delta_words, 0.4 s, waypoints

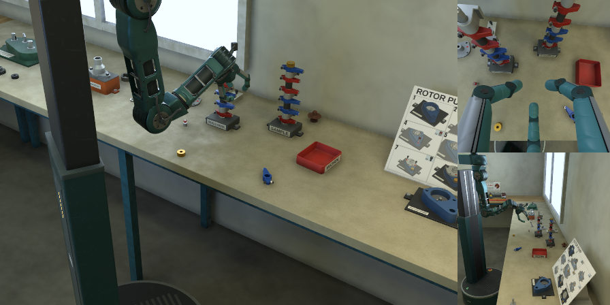R 38 799 1668, 35 82 45, 53 23 -82, 46, tips 0 -31 152, 27 16 152, -27 16 152. Base. Camera 1037, 1 53 85, 100 -2 0

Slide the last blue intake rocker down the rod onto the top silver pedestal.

R right 61 down 93 near 114 tipnear 13t500501500i500500500m500499500 B500500500
